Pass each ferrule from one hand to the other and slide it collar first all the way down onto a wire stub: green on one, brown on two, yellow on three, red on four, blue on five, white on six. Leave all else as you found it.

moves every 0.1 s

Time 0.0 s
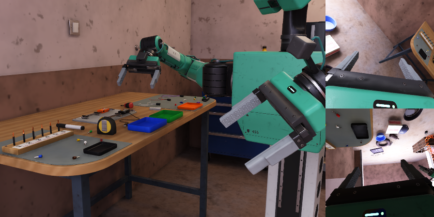C512 R475536514476560424596505473110e532529633 L526541370423562511485466593110e647557362

R501499500500500500460 L501499500500500500460
R499501502501500499460 L499500503500500500460
R495503504504500498460 L495501508499501501460
R488508507508501495460 L488504516498503501460
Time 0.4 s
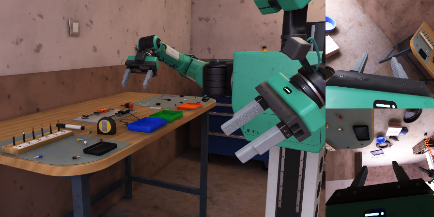C512 R473537515477564426596504473057e531528632 L524542372422562511487467593051e646557362

R480514511513502491460 L481507525498505501460
R472520515518503488472 L472511535497507502500
R465523519523503486500 L466513543496508503500
R462525521526504485500 L463515548496508503500
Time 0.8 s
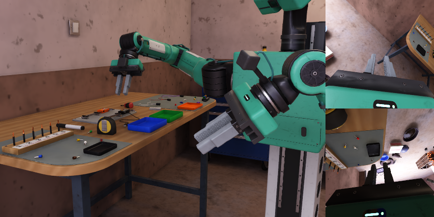C512 R460546522489585449595494469019e518515628 L512547387422561516497471596022e635560364

R461525522527505485500e446476473 L462514548496509503500
R461525523527506486500e446485470 L463514548495509503500
R461524524528506487500e446492467 L463514548495509504500
R463524525529506488500e447501465 L463515548496509504500
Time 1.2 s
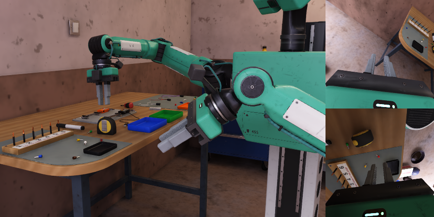C512 R442556533506599487590489458019e496507616 L495554408422558523512478597022e618564369

R463524525529506489500 L463515548496508504500
R466527527528505490500 L463514549495508504500
R471530530527505491500 L464513549495508504500
R479531530523504494500e474514477 L464513548496509505500
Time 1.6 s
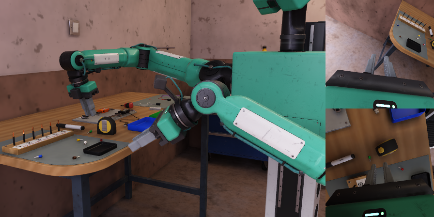C512 R428569544522594525585495447019e477514602 L478561429422556529525485596022e601567378

R488531528518503496500e485501484 L464514548496509505500
R497525522511502498500e493493490 L464514547495508505500
R503518516505501500500e499494497 L463514548496508505500
R505510509502500501500e501497500 L464513546496507505500
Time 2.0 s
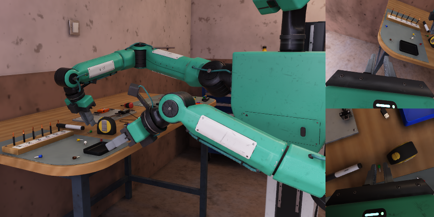C512 R426579553525589538583500445019e474512598 L462567449422552535537493592022e586568390

R504505504 L467512543496507505500
R502502502 L474510535497506504500
L481508525498504503500
R502498500 L489504515498502502500
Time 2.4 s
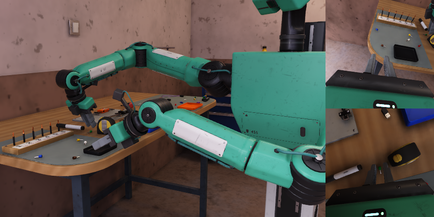C512 R426580553525589538583500445019e475511598 L451572463423550539545499589022e575568402

L496501507
L500499502
hold
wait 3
R502498500 L502498499
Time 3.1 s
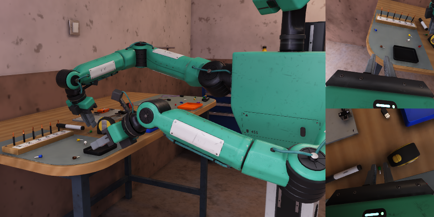C512 R427580553525589538583500445019e475511599 L450572464423550539545500589022e573568403

hold
R502498500 L502498500
hold
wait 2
R501501501
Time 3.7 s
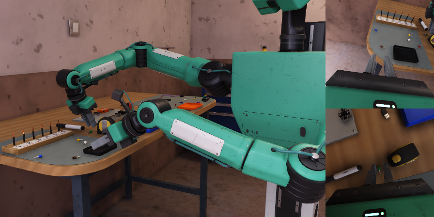C512 R427580553525589538583500445019e475511599 L450572464423550539545500589022e574568403

R501505502
R500508502
R500510502501499500500
R500509502
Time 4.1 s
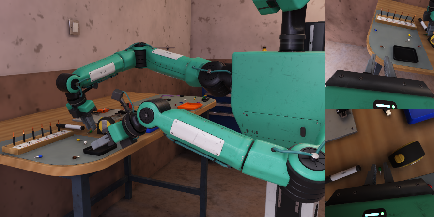C512 R426584554525589539584500446019e474511598 L450572464423550539545500589022e573568403

R500507502
R500503501 L502498500
R501501500500500500488
hold
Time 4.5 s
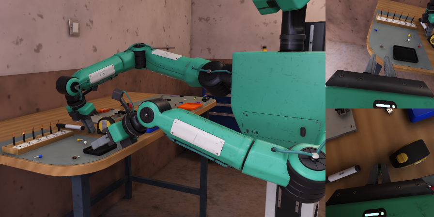C512 R426585554525589539584500446009e474512598 L450571464423550539545500589022e574568403

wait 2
R501498500
R500495498
R498490493500501500500
R498479481500506498500
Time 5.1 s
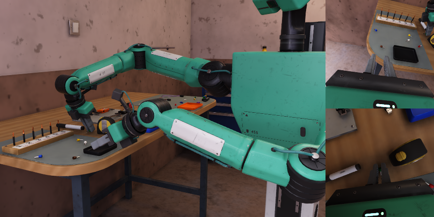C512 R425584553525589539584500445009e473513597 L450571464423550539545500589022e574568403

R498471471500510497500e483529486
R501476474501510497500e485520485
R504486483501508497500e490507488
R506490488501507497500e493499490
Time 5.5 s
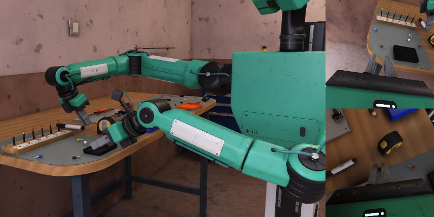C512 R425575542534587536576498435009e468520592 L450572464423550539545500589022e574568403

R505489488501508498500e493495489
R505490487501508498500e493493488
R505490487500507497500e494490488
R506490487500507497500e495486488
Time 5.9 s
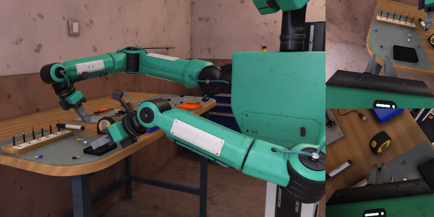C512 R426571536541585533568496427009e465516588 L450571464423550539545500589022e574568403

R508488479501511498500e495471481
R514485461504522497500e493449463
R519485444506531497500e493442450
R520490435506535499500e494459454
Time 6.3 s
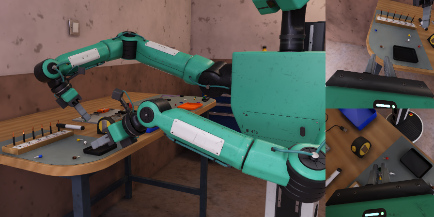C512 R430566524551582525549497413009e463498575 L450571464423550539545500589022e574568403

R519498435505536501500
R518507436504537504500 L501499502
R517516437503536506500e495496482
R515526439501534508500e495500485
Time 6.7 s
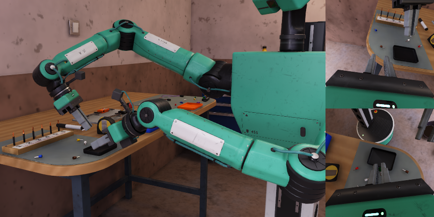C512 R439569493555584500493505400009e461491563 L450571464423550539545500589022e573568403

R513533446499531509500
R509532459498524508500
R506527473498517506500
R504519486498509504500
